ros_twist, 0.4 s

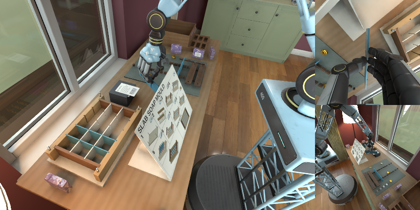R 642 -216 186, 9 6 -99, 79 60 11, 0, tips 0 -12 175, 30 9 178, 0 9 177, -30 9 178. Base. Camera 549 500 726, 4 -70 -72, -99 -12 6

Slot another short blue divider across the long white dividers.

twist: {linear: {x: 0.128, y: 0.197, z: 0.014}, angular: {x: 0.01, y: -0.02, z: 0.60}}
gripper: {position: 0.000}
thumb: {thumb_x: 0.000, thumb_y: 0.000, thumb_z: 0.000}
index: {index_x: 0.000, index_y: 0.000, index_z: 0.000}
middle: {middle_x: 0.000, middle_y: 0.000, middle_z: 0.000}
ring: {ring_x: 0.000, ring_y: 0.000, ring_z: 0.000}
cmd_vel: {linear: {x: 0.000, y: 0.000}, angular: {z: 0.000}}
